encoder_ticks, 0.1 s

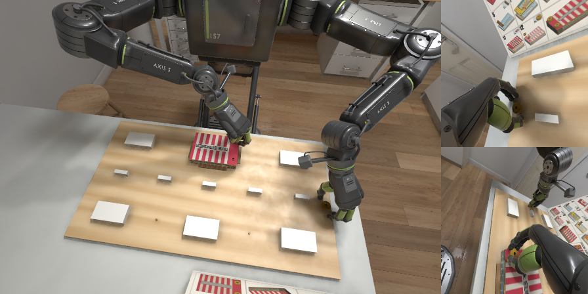R joints 100 20 -112 118 61 -40 50, 363 63 57, -2 0 -100, 45 89 -1, 12, tips 16 34 124, 24 58 124, 6 65 125, -10 42 56, -22 41 51. L joints 93 58 -110 101 49 -66 88, 540 340 28, 0 -1 -100, -86 -50 0, 40, tips 15 -19 124, 24 -74 125, 6 -74 125, -10 -40 66, -22 -39 60. Torso joints 334. Base. Camera 777 59 636, -54 -6 -84, -14 99 2
3188,2280,769,3393,2743,1590,2618,12,16,34,124,24,58,124,6,65,125,-10,42,56,-22,41,51,3102,2707,797,3201,2604,1296,3051,40,15,-19,124,24,-74,125,6,-74,125,-10,-40,66,-22,-39,60,334,0,0,2048

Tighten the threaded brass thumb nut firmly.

3151,2240,814,3429,2619,1375,2932,0,15,52,117,22,52,122,6,51,119,-11,44,55,-21,41,52,3104,2707,798,3202,2605,1295,3050,40,15,-19,124,24,-75,125,6,-74,125,-10,-40,66,-21,-39,60,333,0,0,2048
